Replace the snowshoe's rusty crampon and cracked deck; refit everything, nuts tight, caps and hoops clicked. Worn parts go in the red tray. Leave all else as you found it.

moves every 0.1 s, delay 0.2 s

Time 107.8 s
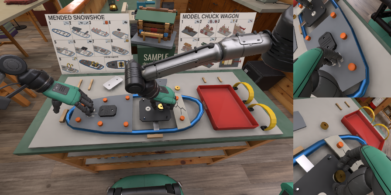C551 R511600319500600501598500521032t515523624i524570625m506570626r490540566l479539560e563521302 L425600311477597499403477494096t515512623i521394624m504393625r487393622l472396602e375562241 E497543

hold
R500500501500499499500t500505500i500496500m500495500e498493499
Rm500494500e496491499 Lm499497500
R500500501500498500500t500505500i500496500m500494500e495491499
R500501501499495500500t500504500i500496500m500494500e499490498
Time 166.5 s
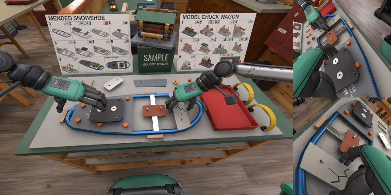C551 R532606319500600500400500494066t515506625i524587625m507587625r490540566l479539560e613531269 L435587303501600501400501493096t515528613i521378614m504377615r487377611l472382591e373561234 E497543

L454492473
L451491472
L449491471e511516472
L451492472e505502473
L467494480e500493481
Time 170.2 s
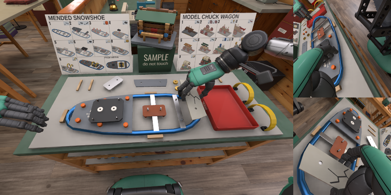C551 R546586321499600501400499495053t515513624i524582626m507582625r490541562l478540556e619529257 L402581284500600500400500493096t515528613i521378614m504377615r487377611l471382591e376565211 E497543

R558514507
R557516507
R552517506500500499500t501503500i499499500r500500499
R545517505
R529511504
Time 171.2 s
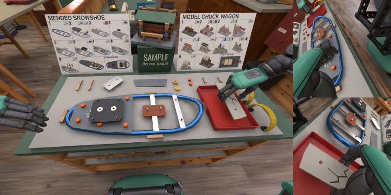C551 R585596326499600500400499496054t516513625i523582626m507582625r490541561l478540556e622533250 L402581284500600500400500493096t515528613i521378614m504377615r487377611l471382591e376565211 E497543

R497525499500500499500e499500505 L500500500
R499523500e498500507
R500517500e499499504
R500514499
hold
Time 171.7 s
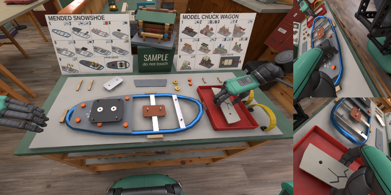C551 R584606326501600500400500496054t516513625i523582626m507582625r490541561l478540556e621534253 L402581284500600500400500493096t515528613i521378614m504377615r487377611l471382591e376566211 E497543

R500503500
hold
hold
R501503500500499499500t500502500m500499500
Rt499500500i499500500m500499500
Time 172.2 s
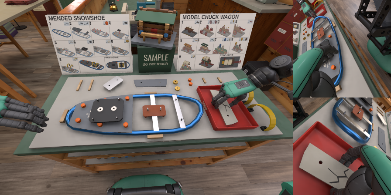C551 R584608326500600500400500496053t516513625i523581625m507581625r490541561l478540556e621534253 L402581284500600500400500493096t515528613i521378614m504377615r487377611l471382591e376566211 E497543

R501503500500498499500t500499500i500501500m500501500
Rt500498500i500502500m500502500
R500503500500498500500t500498500i500503500m500503500
R500501499t500497500i500504500m500504500
R500495499t499494500i500507500m500506500r500500502l500500501
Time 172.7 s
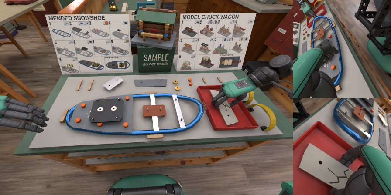C551 R584608326500600500400500494056t516512625i523582625m507582625r490541561l478540556e621534254 L402581284500600500400500493096t515528613i521378614m504377615r487377611l471382591e376566211 E497543

R501487500t499493500i501506500m500504500l500500502
R500475500t499496500i501502500r500500502
R500469500t500499500r500500502l500500502
R499477500t500501500i500499500m500500501r500500502
Ri500499500
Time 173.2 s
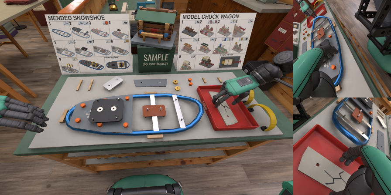C551 R584601326500600500400500493068t515505625i524589625m507588625r490541564l478540558e621533252 L402581284500600500400500493096t515528613i521378614m504377615r487377611l471382591e376565211 E497543

Rm500499500r500499501l501499501
hold
hold
Rt500499500i499503500m499495499
Rt500493501i496509501m498479490
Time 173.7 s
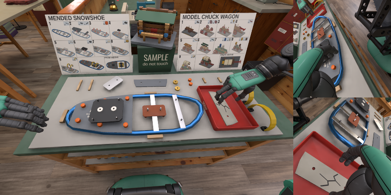C551 R584597326500600500400500493067t515506625i524588625m507587625r490540566l479539559e621533251 L402581284500600500400500493096t515528613i521378614m504377615r487377611l471382591e376565211 E497543

Rt500487500i493514500m499464472
Rt500485498i493514498m500465460
Rt500489498m503480462
Rm501493482
Rm500498493
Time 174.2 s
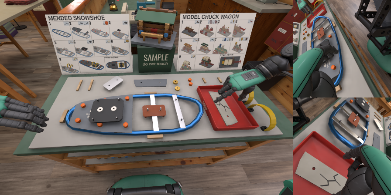C551 R584597326500600500400500493070t515490624i516605624m506545584r490540566l479539559e621533251 L402581284500600500400500493096t515528613i521378614m504377615r487377611l471382591e376565211 E497543

Rm500500496
R498498500500501500500t500502501i499498501m500500496
R485491498500508500500t500508502i499492502
R469483497500516500500t500511501i499489501
R453478495500522500500t500513501i500487499
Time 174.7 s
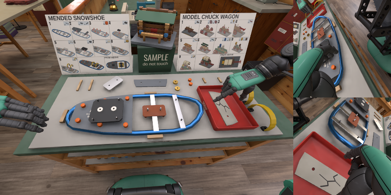C551 R582596325500600500400500497068t515490624i515602625m506544575r490540566l479539559e621533250 L402581284500600500400500493096t515528613i521378614m504377615r487377611l471382591e376565211 E497543

R444478493500526500500i500489494
R439481493500527500500i500492492
R437485493501527500500i500495492
R436490493501528500500t500500497
R436494493500528501500t500504493e494488524
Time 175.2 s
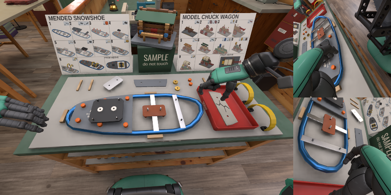C551 R554586323502600500408502540045t515504625i515584617m506544574r490540566l479539559e623533246 L402581284500600500400500493096t515528613i521378614m504377615r487377611l471382591e376565211 E497543

R437497493500528501500i500500499e488484536
R440500493501528500500t500504492
R443507493501529499500t500503497i500498499e473493554
R444509494501531499500t500502501i500497500m500500498r500501498l500500499e463499563
R449514495501534500500t500501499i500499500m501500500r500500501l500500501e452502565
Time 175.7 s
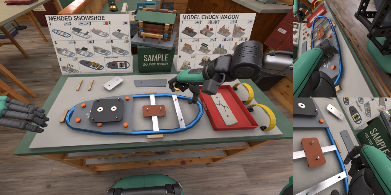C551 R523586319502600499439502579039t515509616i515583615m506544574r490540566l479539559e615527266 L402581284500600500400500493096t515528613i521378614m504377615r487377611l471382591e376566211 E497543

R457520495501536500500t500500497i500502501m500500501r500500501l500500501e443504561
R470522497502532501500i500502500m500500501e450507545
R485525498502523500500t500500498e464511528
R496518499501513500500
R500510499500506500500
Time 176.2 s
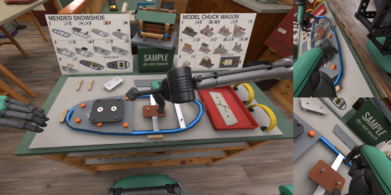C551 R505595317500600500488500599038t515510614i515583615m506544574r490540566l479539560e592530291 L402581284500600500400500493096t515528613i521378614m504377615r487377611l471382591e376565211 E497543

hold
R500500500
hold
R499505501
R498513501500500499500
R498519501500501499500
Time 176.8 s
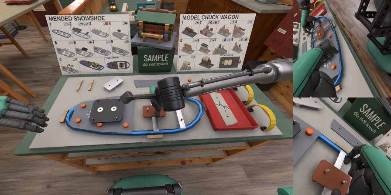C551 R504599317500600500494500600038t515511614i515583615m506544574r490540566l479539560e590532293 L402581284500600500400500493096t515528613i521378614m504377615r487377611l471382591e376566211 E497543

R498518501
R499517500
R500515499
R501511499
hold
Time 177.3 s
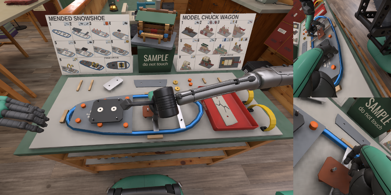C551 R503607318501600500495500600038t515511613i515583614m506544574r490540566l479539560e587536295 L402581284500600500400500493096t515528613i521378614m504377615r487377611l471382591e376566211 E497543

R501509500
Ri501499501
Ri501498500
Rt501505494i501494494
hold
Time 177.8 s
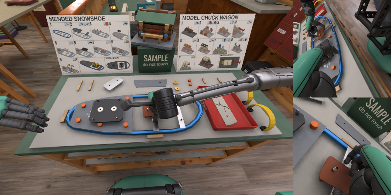C551 R503607318500600500495500600038t515511613i515584614m506544574r490540566l479539560e587536295 L402582285500600500400500493096t515528613i521378614m504377615r487377611l471382591e376566211 E497543

Rt501505495i501495495
Rt500501499i500499500
Rt500504500i500495500m500500499r500500499l500500499
Rm500500497r500500497l500500498
R501501500l501500497
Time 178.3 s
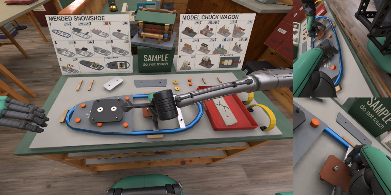C551 R503608318501600500495500600032t515515607i516580608m506544574r490540566l479539560e587537295 L402581284500600500400500493096t515528613i521378614m504377615r487377611l471382591e376566211 E497543

R501498500m500500497e499494501
R500495500e500494501
R500492500
R500489500t501505499i501495499m500500499r500501499l500501499
R500489499t501506499i501494499m500500499r500501498
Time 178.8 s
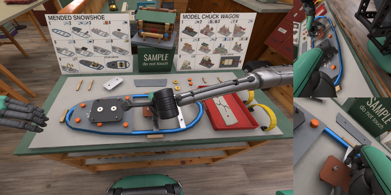C551 R503606317501600500495500600032t515515608i516579609m506544570r490540563l479539557e587535294 L402581284500600500400500493096t515528613i521378614m504377615r487377611l471382591e376565211 E497543

R500488499
R500485500t500508498i501493498m500500498r499500498l500500498
R500480500
R500475500t501508497i501493497m500500498r500501498
R507474504t500499500i500498501m500500506r500500505l500499505e510485493
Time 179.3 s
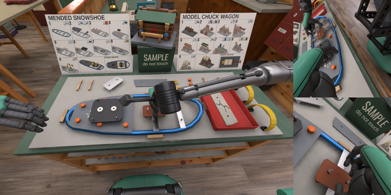C551 R503599317501600500495500600021t516522607i517572607m506544568r490541561l479540555e588532294 L402581284500600500400500493096t515528613i521378614m504377615r487377611l471382591e376565211 E497543

R510483505t500499500i500497501r500499506
Rt500500501i500497502
Rt501503500i501496500
Rt501504500i501495500
Rt501504500i501495500
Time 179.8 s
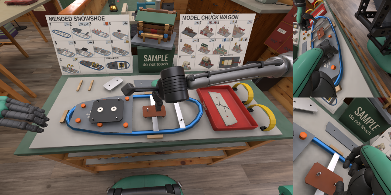C551 R506593319501600500494500600016t517525606i517567608m506544574r490540566l478539560e591529292 L402581284500600500400500493096t515528613i521378614m504377615r487377611l471382591e376566211 E497543

Ri500495500
Rt500503500i500495500
Rt500503500i500495500
Rt500503500i501495500
Rt500504500i501495500
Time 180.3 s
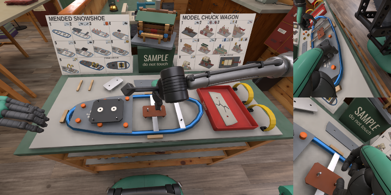C551 R506593319501600500495500600007t517530606i518559608m506544574r490540566l478539560e591529292 L402581284500600500400500493096t515528613i521378614m504377615r487377611l471382591e376566211 E497543

Rt500504500i501495500
Rt500504500i500495500
Rt500504500
Rt500503500
R497502499t500496500i499510500
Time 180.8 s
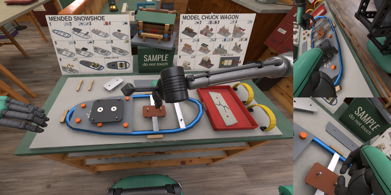C551 R506593319501600500495500600000t518536607i519552608m506544574r490540566l478539560e591529292 L402581284500600500400500493096t515528613i521378614m504377615r487377611l471382591e376566211 E497543

R492506496500500501500t500489500i498516500
R491511496t499487499i498520500
R495513497t498483501i498518500
R499510499t497484508i498516507
R500505500t498488508
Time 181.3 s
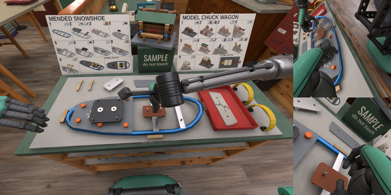C551 R503597318500600500495500600021t517523606i517573608m506544574r490540566l478539560e589531294 L402582284500600500400500493096t515528613i521378614m504377615r487377611l471382591e376566211 E497543

hold
Rt499497501
Rt500499500
R501504500
R501513500
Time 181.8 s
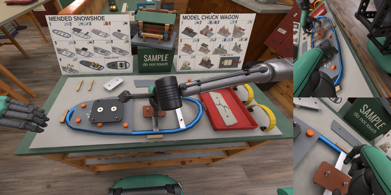C551 R503598318500600500495500600038t514510614i515583615m506544574r490540566l478539560e589532294 L402581284500600500400500493096t515528613i521378614m504377615r487377611l471382591e376566211 E497543

R502519499
R501519499e497508501
R500516500e496504502
R500515500
R501512500
